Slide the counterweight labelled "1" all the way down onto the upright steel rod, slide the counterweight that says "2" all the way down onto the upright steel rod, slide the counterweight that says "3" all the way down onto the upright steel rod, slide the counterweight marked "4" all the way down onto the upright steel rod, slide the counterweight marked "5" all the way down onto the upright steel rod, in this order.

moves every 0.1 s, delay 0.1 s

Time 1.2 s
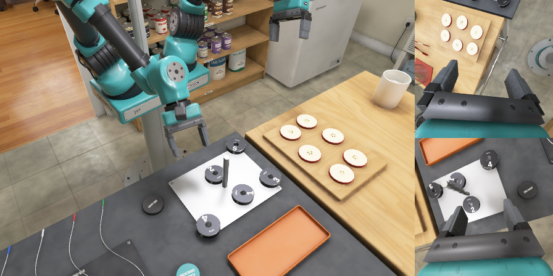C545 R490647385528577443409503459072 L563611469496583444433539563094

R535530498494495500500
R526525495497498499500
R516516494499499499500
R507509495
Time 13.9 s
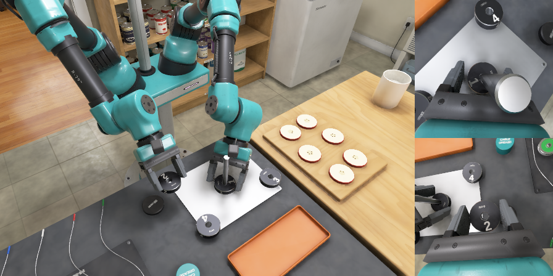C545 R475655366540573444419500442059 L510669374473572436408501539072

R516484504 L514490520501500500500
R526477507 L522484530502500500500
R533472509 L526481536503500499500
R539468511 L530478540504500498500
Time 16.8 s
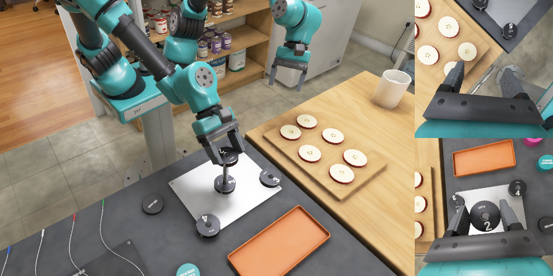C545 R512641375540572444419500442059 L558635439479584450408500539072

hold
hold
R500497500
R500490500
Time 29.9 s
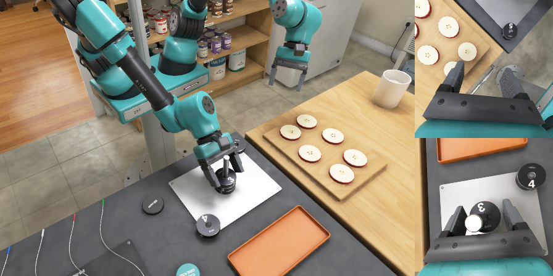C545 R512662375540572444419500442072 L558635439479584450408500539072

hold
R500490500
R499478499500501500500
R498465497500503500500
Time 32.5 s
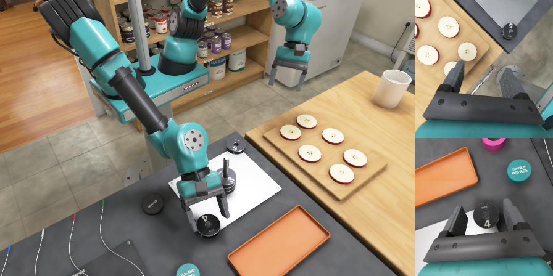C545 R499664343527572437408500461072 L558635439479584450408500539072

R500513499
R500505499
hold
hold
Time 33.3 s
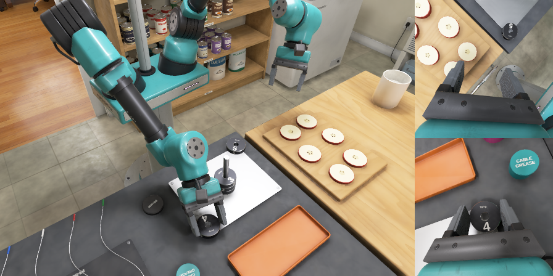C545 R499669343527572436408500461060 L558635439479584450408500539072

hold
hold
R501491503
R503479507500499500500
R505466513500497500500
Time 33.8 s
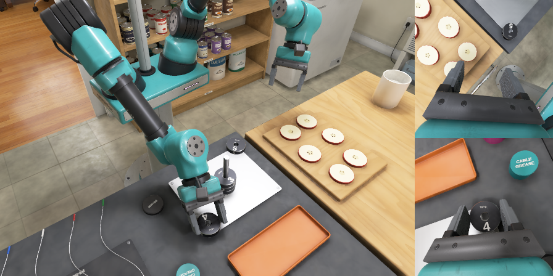C545 R500665344528572437408500460059 L558635439479584450408500539072

R506460518500496500500
R508456523500495500500
R509458525500495500500
R511460527500496500500
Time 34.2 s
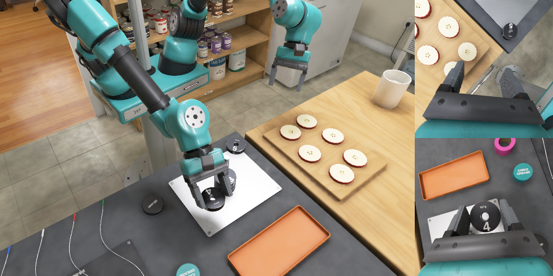C545 R503649352531572439411500454059 L558635439479584450408500539072

R512463530500496500500
R513471534500495500500
R512484535500496500500
R512496532
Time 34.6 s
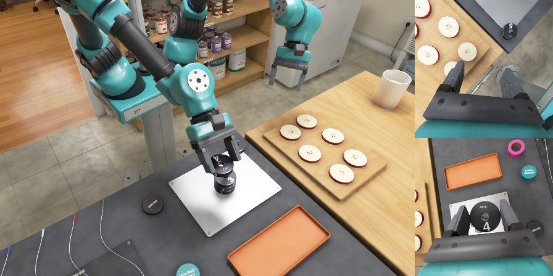C545 R508635366536572441414500449059 L558635439479584450408500539072

R509506523
R505508512
R502505504
R500502501
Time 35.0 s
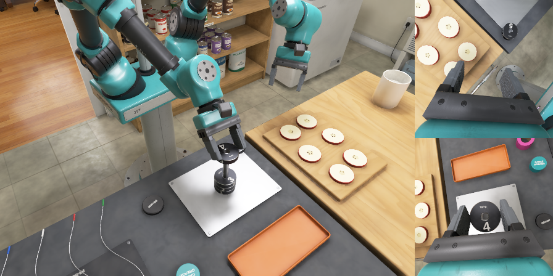C545 R512637374536572441415500448059 L558635439479584450408500539072

hold
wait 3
R500500500
R500501501
R500503501
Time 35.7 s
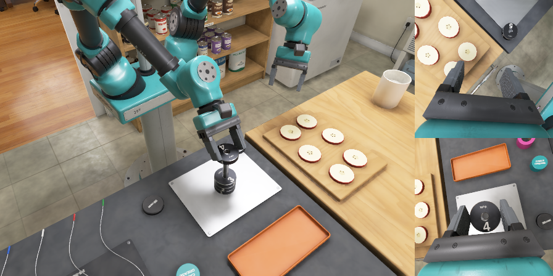C545 R512638374536572441415500448059 L558635439479584450408500539072

R500505500
R500505500
R500505500
R499506500
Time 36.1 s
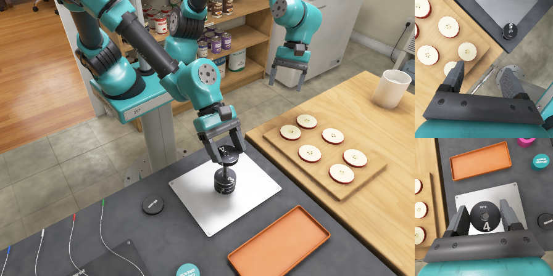C545 R512640375536572441415500448059 L558635439479584450408500539072

R499506500
R500503500
R500501500
hold
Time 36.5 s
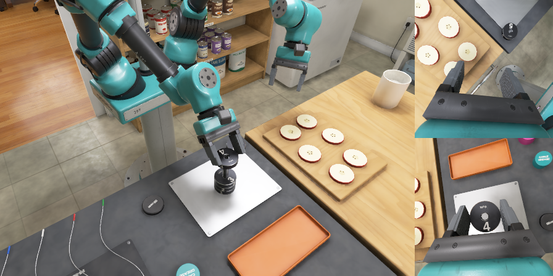C545 R512642375536572441415500448059 L558635439479584450408500539072

hold
R500506500
R500514500
R500521500
R500525500
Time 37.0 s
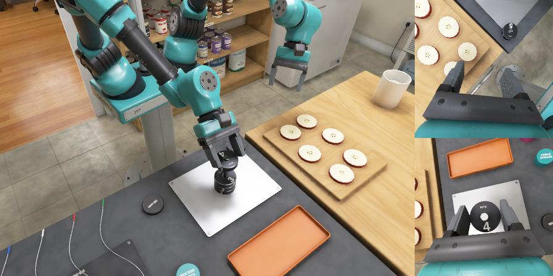C545 R512646375536572441415500448059 L558635439479584450408500539072

R500524500
R500519500
R500514500
R499509500500499500500
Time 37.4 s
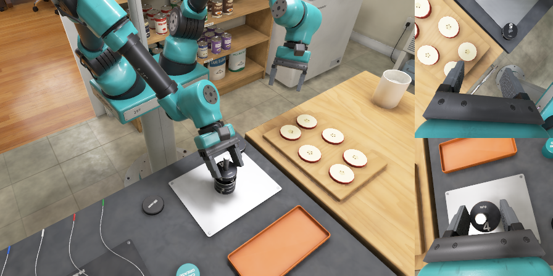C545 R512655375536572441415500448059 L558635439479584450408500539072

R500504500
R500502500
hold
hold
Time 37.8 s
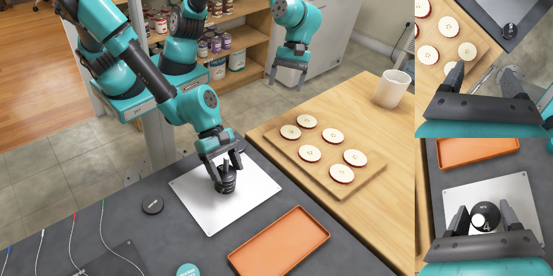C545 R512658375536572441415500447059 L558635439479584450408500539072

R500500500500500500512
hold
hold
hold
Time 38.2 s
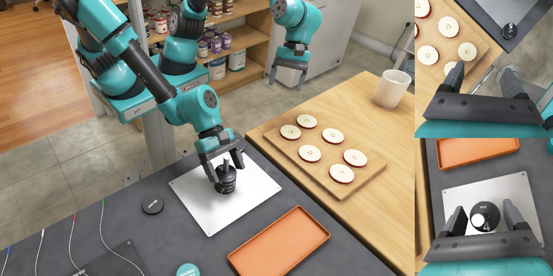C545 R511658374536572441415500447071 L558635439479584450408500539072

hold
R497494507501500501500
R495488516502499502500
R497486529504497503500
R501491539507496504500
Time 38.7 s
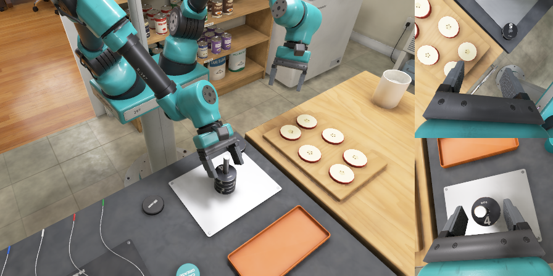C545 R510655378536573442415500447071 L558635439479584450408500539072

R509498543507495505500
R515507544507495506500
R519513543507495506500
R521516540507495505500
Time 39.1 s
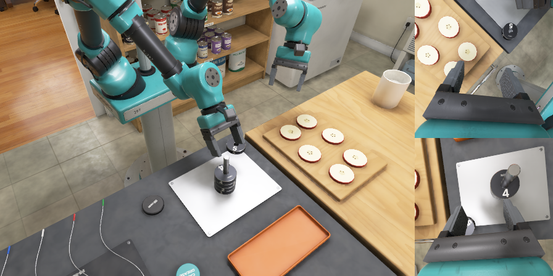C545 R514654396534581453419500441071 L558635439479584450408500539072

R518515531505497503500
R514511521
R508506511501500501500
R504503506
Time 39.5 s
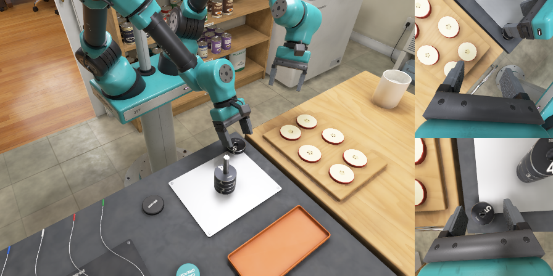C545 R522660410532586460422500437071 L558635439479584450408500539072

R501501502
hold
hold
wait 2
R499508500
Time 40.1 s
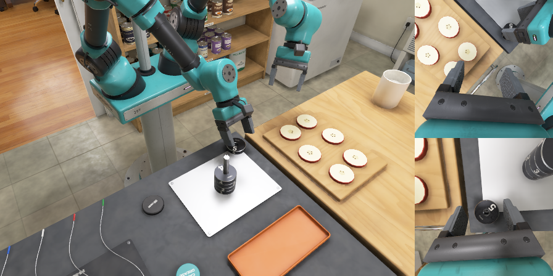C545 R523661411532586461422500437071 L558635439479584450408500539072

R499517500
R499520500
R500517500
R500511499
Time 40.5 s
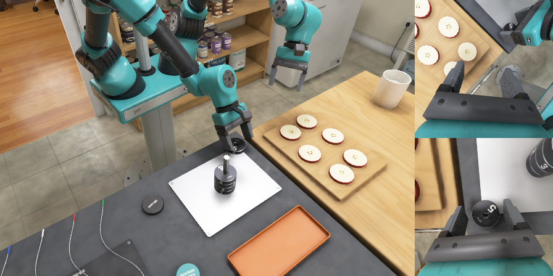C545 R523667411532586461422500437071 L558635439479584450408500539072

R500506500
hold
hold
hold
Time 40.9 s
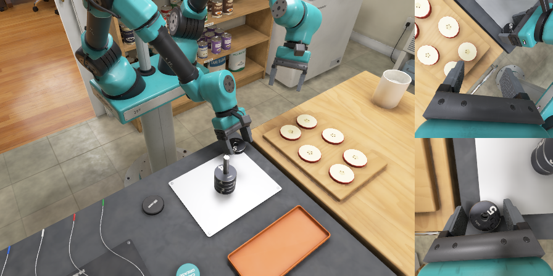C545 R522670411532586461422500437071 L558635439479584450408500539072

R500500500500500500475
hold
hold
hold
hold
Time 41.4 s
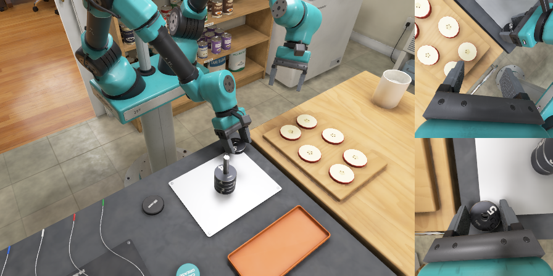C545 R522670411532586461422500437059 L558635439479584450408500539072

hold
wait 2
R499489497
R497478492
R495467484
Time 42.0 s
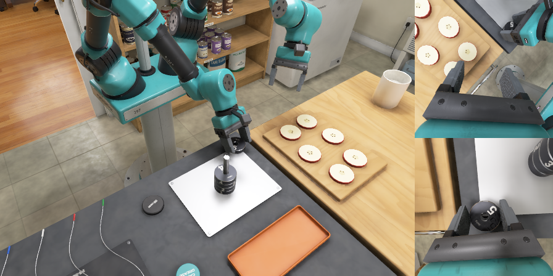C545 R522667410532586461422500437059 L558635439479584450408500539072

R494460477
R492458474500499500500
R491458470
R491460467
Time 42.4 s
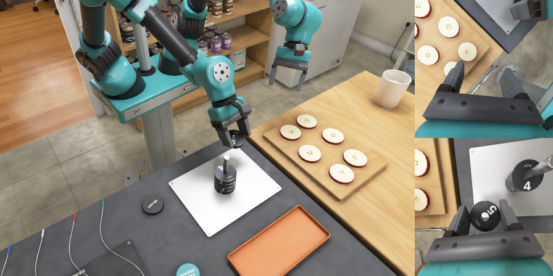C545 R519650400533586461423500436059 L558635439479584450408500539072

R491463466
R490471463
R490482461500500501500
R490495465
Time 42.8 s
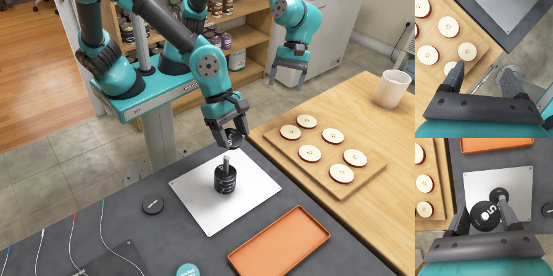C545 R514636382532587462423500436059 L558635439479584450408500539072

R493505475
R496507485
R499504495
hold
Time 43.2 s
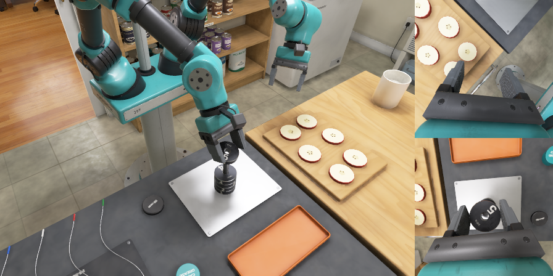C545 R512638375532587461423500436059 L558635439479584450408500539072

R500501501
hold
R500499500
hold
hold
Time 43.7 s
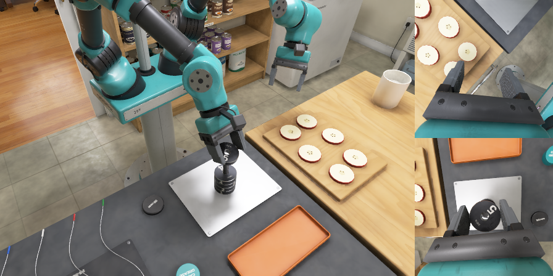C545 R512639375532587461423500436059 L558635439479584450408500539072

hold
R499499500497500498500
R499499500495500496500
R500498500494500494500
R501498500493500493500
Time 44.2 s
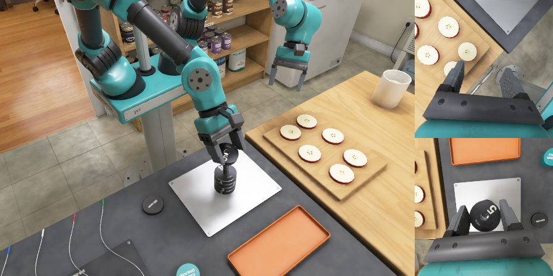C545 R512639374534584458423499436059 L558635439479584450408500539072

R500498500493500493500
R500499501494500495500
R499499501496500496500
hold
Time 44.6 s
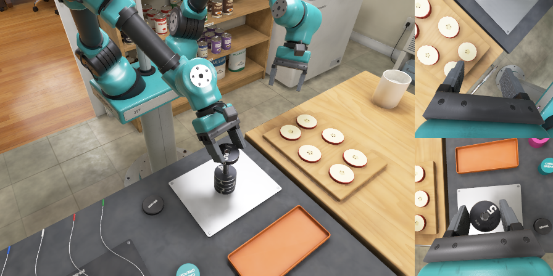C545 R512638375541576450423500437059 L558635439479584450408500539072

hold
R500500500
hold
hold
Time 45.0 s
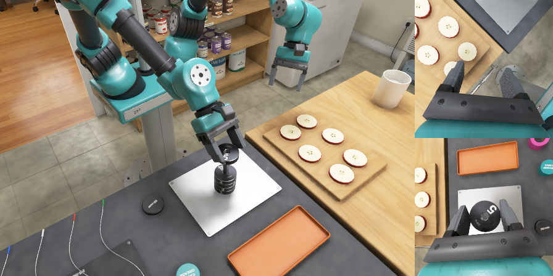C545 R512638375543575449423500436059 L558635439479584450408500539072

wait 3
R500501501
R500503501
R500504500
R499505500
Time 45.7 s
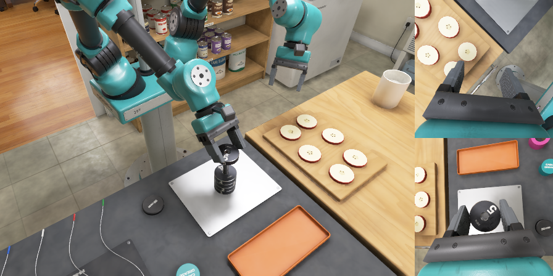C545 R512639375543575449423500437059 L558635439479584450408500539072

R499505501
R500505500
R500506500
R500504500
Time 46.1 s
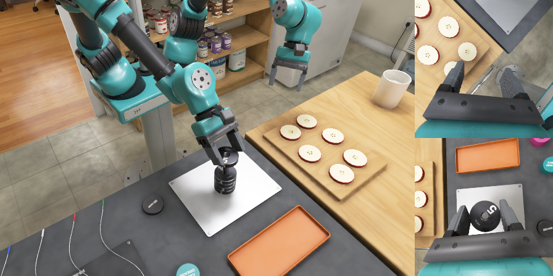C545 R512642375543575449423500437059 L558635439479584450408500539072

hold
hold
R500507500
R500516501
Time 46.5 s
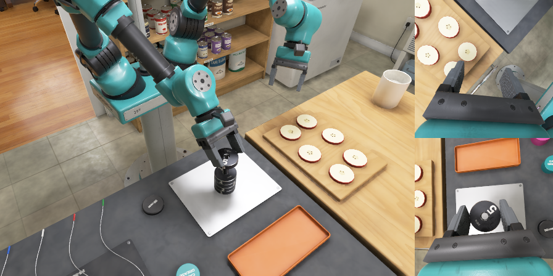C545 R512642375543575449423500436059 L558635439479584450408500539072

R500522501
R500521500500499499500
R500518500
R500512500500500500500
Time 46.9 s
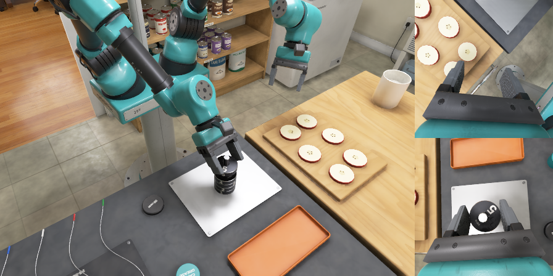C545 R512651375543574449423500436059 L558635439479584450408500539072

R500505500
hold
R500500500
hold
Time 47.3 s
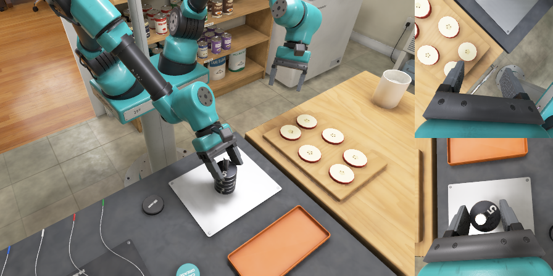C545 R512654375543574449423500436059 L558635439479584450408500539072

hold
R500499500500500500513
hold
hold
hold
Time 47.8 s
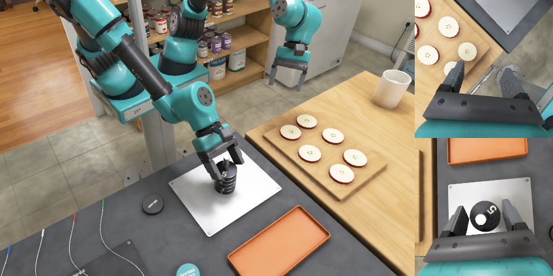C545 R512654375543574449423500436071 L558635439479584450408500539072

hold
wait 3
R495494505
R490486512
R485478518
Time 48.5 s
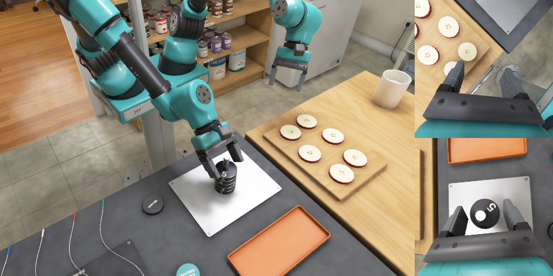C545 R510651377543574449423500436072 L558635439479584450408500539072

R482474522
R479470525
R477469526
R478470526
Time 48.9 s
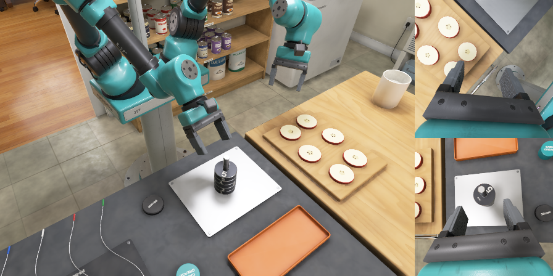C545 R502640387543574448423500436072 L558635439479584450408500539072

R479471525
R483477520
R487483514
R494491508
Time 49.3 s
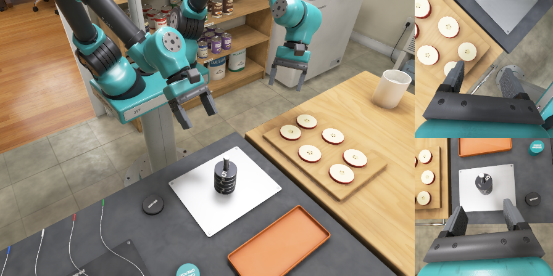C545 R494629396543574448423500436072 L558635439479584450408500539072

R497496504
hold
hold
hold
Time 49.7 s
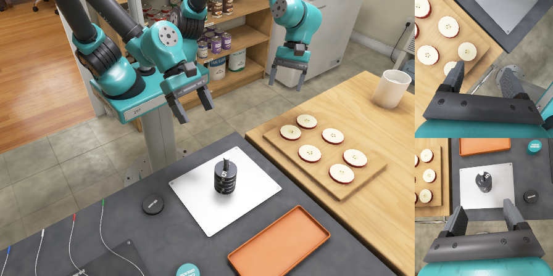C545 R493627398543574449423500436072 L558635439479584450408500539072

hold
hold
hold
hold
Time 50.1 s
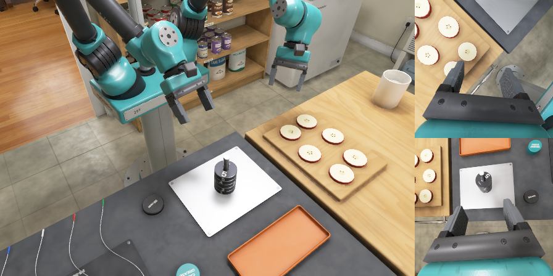C545 R493627398543574449423500436072 L558635439479584450408500539072

hold
hold
hold
hold
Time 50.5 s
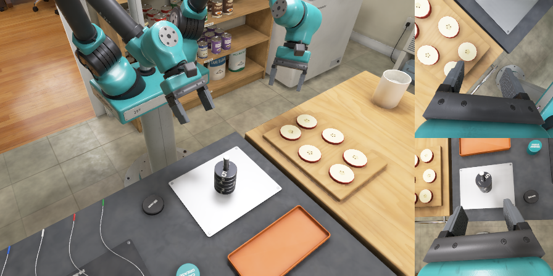C545 R493627398543574449423500436072 L558635439479584450408500539072

done
